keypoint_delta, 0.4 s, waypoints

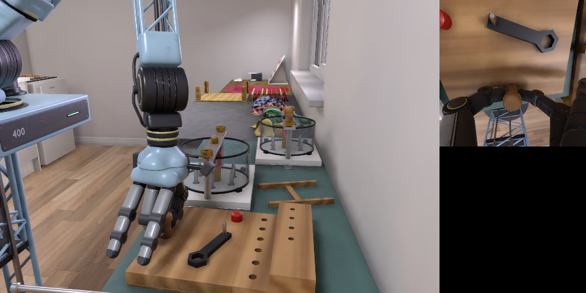R -114 360 618, -3 100 -6, -34 -7 -94, 18, tips 0 -24 159, 30 125 157, 0 18 161, -30 125 157. Camera 406, 0 29 96, 100 1 0

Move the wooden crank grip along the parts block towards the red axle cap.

R500493501494499484506502517t500511493i500489508m500482489r500489508
